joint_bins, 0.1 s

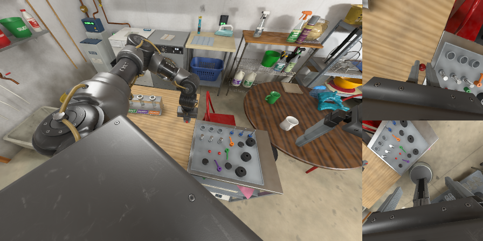R joints 158 15 -126 125 -40 46 -160, 367 -124 1359, 0 0 -100, 0 -100 0, 110. L joints 90 43 -118 111 -65 -18 11, 473 327 981, 11 8 -99, 58 -82 0, 17. Torso joints 901. Base. Head 42 53. Camera 106 49 1589, 45 40 -80, 66 -75 0

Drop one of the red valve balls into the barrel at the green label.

128 128 128 128 128 128 128 255 131 139 128 122 129 133 112 29 128 128 128 128 128 128
